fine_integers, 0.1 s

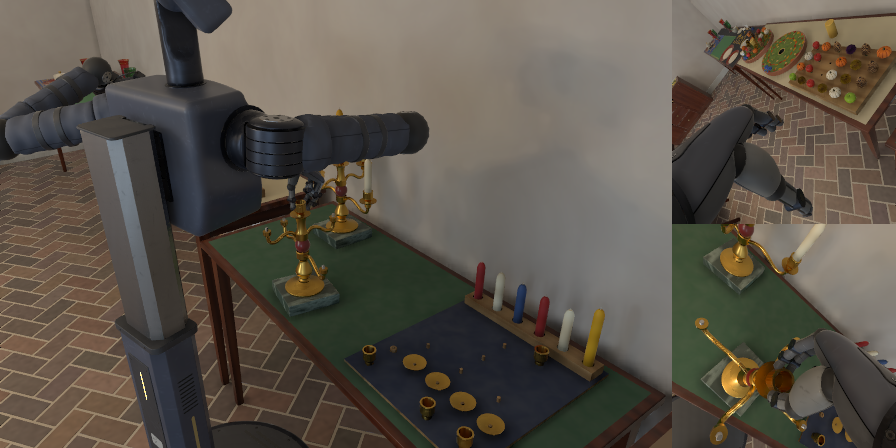R 346 3 291, -25 5 -97, 95 -19 -26, 27, tips 15 26 125, 24 67 126, 6 68 126, -10 43 56, -22 42 50. L 200 579 423, 0 0 -100, -62 -78 0, 96, tips 15 12 123, 21 -106 124, 4 -106 125, -13 -107 122, -28 -104 102. Camera -570 -929 889, 67 59 -45, 65 -76 -3
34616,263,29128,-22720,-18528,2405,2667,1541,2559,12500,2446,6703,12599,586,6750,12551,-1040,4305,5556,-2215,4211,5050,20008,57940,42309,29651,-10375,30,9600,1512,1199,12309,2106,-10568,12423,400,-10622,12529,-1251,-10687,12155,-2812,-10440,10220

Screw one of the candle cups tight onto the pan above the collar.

34591,252,29103,-20900,-20720,2740,3036,1542,2318,12494,2442,7008,12596,585,7054,12548,-1015,4248,5573,-2147,4126,5089,19985,57898,42329,29657,-10368,35,9600,1512,1199,12309,2106,-10568,12423,400,-10622,12529,-1251,-10687,12155,-2812,-10440,10220
